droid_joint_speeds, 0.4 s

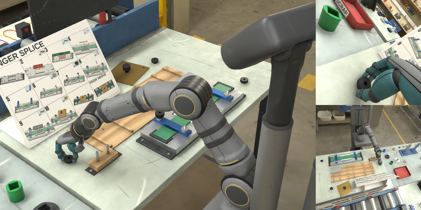R joints -6 31 10 91 -11 22 6, 592 145 10, 0 0 -100, 96 26 0, 24, tips 13 21 105, 21 58 106, 5 57 106. Torso joints 427. Base. Camera -304 761 953, 53 -62 -58, -77 -64 -2

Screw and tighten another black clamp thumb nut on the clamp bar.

[0.01, -0.03, 0.01, -0.01, 0.01, 0.04, -0.01, 0.90, 0.002, 0.020, -0.008, -0.004, -0.005, -0.004, 0.000, -0.001, -0.004, 0.000, 0.000, 0.000, 0.000]
